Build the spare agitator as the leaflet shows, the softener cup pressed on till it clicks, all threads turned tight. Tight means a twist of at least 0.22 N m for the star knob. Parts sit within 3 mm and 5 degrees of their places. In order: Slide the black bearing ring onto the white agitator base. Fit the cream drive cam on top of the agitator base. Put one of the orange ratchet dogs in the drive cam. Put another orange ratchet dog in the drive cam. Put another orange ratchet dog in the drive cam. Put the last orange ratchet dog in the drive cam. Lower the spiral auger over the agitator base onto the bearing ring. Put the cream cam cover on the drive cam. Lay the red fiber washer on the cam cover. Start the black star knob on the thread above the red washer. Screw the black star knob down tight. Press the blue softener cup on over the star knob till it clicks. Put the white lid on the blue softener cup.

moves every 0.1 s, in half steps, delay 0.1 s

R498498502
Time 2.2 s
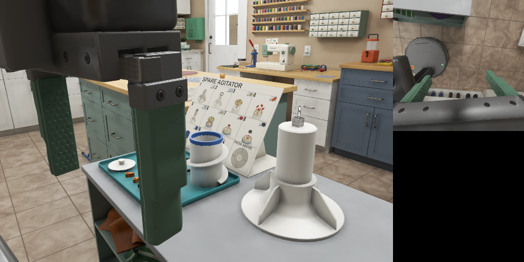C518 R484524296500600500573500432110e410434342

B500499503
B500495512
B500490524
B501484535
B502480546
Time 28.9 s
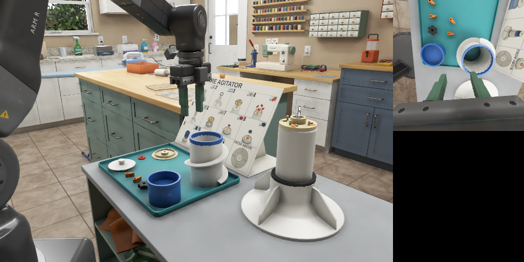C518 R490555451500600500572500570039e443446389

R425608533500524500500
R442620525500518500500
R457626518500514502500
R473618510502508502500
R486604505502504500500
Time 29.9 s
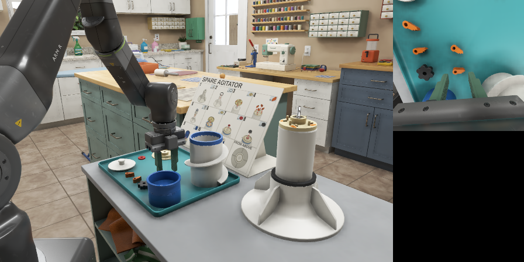C518 R475599458500600500582500557039e443465414

hold
hold
hold
R500498498
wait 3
R500514498
R500530498500498500500
R500534498
R500526498500498500485
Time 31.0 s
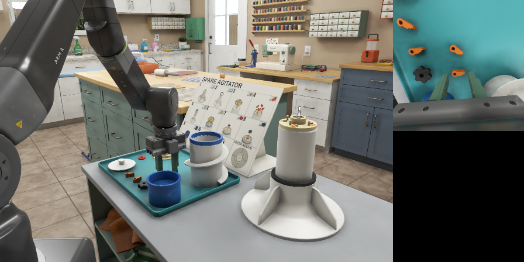C518 R475603458500600500582500558039e444467416

R500514498
hold
hold
hold
hold
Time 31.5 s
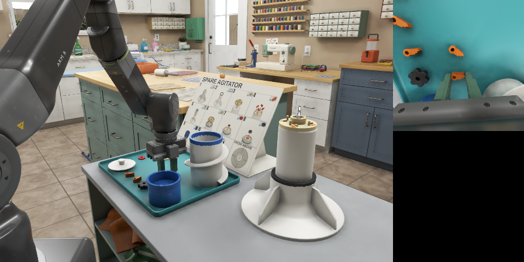C518 R475606458500600499581500558027e445469418

R498496498
R496480498
R494458497
R492428495
R491404491500502500500
R501386484500504500500
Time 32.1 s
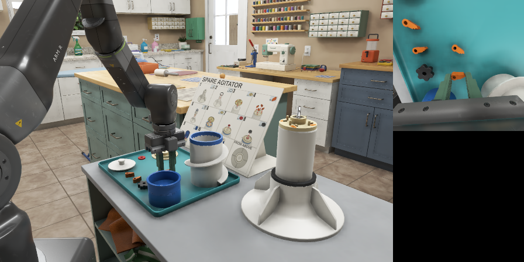C518 R474595457500600500581500558027e442460410

R516378479500504500500
R536378471500504500500
R551384465500506500500
R567394460498508500500
R577402457498508500500
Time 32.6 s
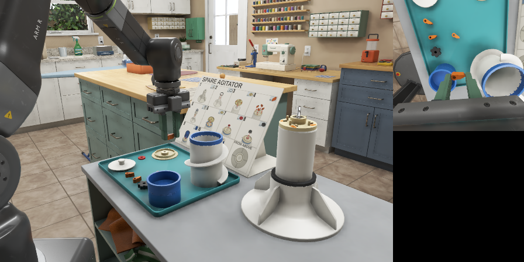C518 R481566451500600500584500555027e440448393

R586412454500508500500
R592418452500508500500
R598426451500508500500
R600432451500508498500
R604438449500508498500
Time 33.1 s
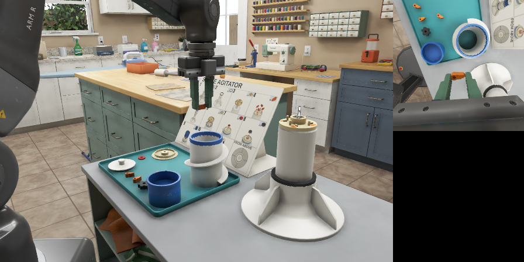C518 R505543440499600500588501548027e446443381

R606442449498508498500
R608448449498510500500
R610454448500510500500
R614464446500510500500
R614478444500510498500
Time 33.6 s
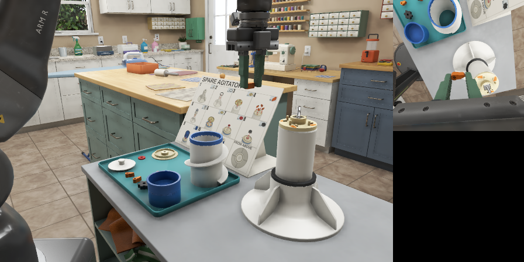C518 R534529426499600500591501541027e459446377

R612506446500508498500
R602534451500508498500
R573560466500506498500
R542572478500504498500
R515562491
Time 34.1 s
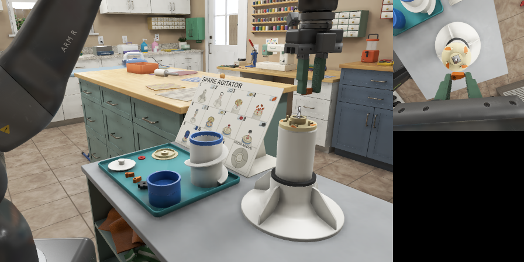C518 R562533414499600500594501534027e478457378

R504544496
R498520498
hold
hold
hold
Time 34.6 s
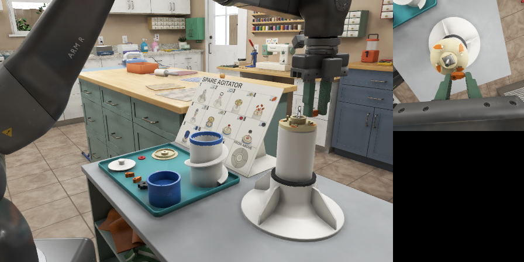C518 R564543412500600500594500533027e481460379

hold
R498502500
R498506500502498500500
R498508500
R498508500500498500500
R498508500
R498508498
